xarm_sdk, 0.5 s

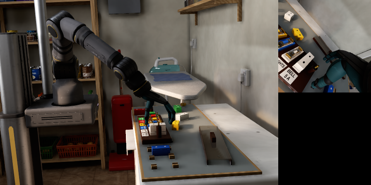R 419 -340 92, 0 0 -100, 100 1 0, 70, tips 13 -3 105, 20 80 105, 5 79 105. Base. Camera 304 -1425 399, 5 98 -18, 100 -6 -4
arm.set_servo_cartesian([419.0, -339.7, 91.5, -179.9, 0.0, 90.4])
arm.set_gripper_position(733)
arm.move_thumb(12.9, -2.7, 104.5)
arm.move_index(19.9, 79.5, 105.3)
arm.move_middle(5.3, 79.4, 105.3)
base.move(0.0, 0.0, 0.0)

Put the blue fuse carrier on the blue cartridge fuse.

arm.set_servo_cartesian([411.6, -438.1, 71.3, -179.9, 0.1, 89.9])
arm.set_gripper_position(725)
arm.move_thumb(13.0, -2.0, 104.5)
arm.move_index(19.8, 80.4, 105.2)
arm.move_middle(5.2, 80.4, 105.3)
